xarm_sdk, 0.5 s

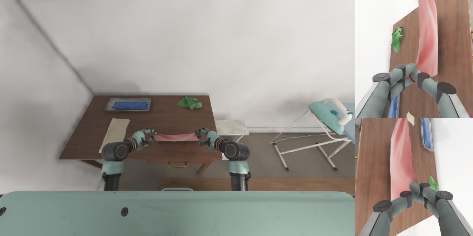R 423 -115 1045, 62 46 -63, 71 0 70, 0, tips 0 1 143, 12 0 145, -12 7 146. L 424 137 1044, 64 -41 -65, -72 0 -70, 0, tips 0 3 145, 12 -5 147, -12 -5 147. Base. Head 0 55. Camera 123 0 1633, 57 0 -82, 0 -100 0
right.set_servo_cartesian([423.5, -114.7, 1045.4, 132.1, -19.2, 109.8])
right.set_gripper_position(0)
right.move_thumb(0.0, 1.2, 142.8)
right.move_index(11.5, -0.2, 145.2)
right.move_middle(-11.5, 7.0, 146.1)
left.set_servo_cartesian([424.4, 136.8, 1043.9, -133.0, -17.0, -107.3])
left.set_gripper_position(0)
left.move_thumb(0.0, 3.1, 145.1)
left.move_index(11.5, -4.6, 147.0)
left.move_middle(-11.5, -4.8, 146.7)
base.move(0.0, 0.0, 0.0)
head.move(0.1, 54.9)

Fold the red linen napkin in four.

right.set_servo_cartesian([427.7, -114.7, 1084.1, 133.1, -19.8, 110.0])
right.move_thumb(0.0, 11.4, 136.9)
right.move_index(11.5, -8.5, 140.5)
right.move_middle(-11.5, -3.7, 141.3)
left.set_servo_cartesian([428.1, 136.6, 1082.8, -134.0, -17.6, -107.3])
left.set_gripper_position(3)
left.move_thumb(0.0, -11.6, 137.3)
left.move_index(11.5, 8.7, 140.3)
left.move_middle(-11.5, 7.0, 140.9)
base.move(0.0, 0.2, 0.0)
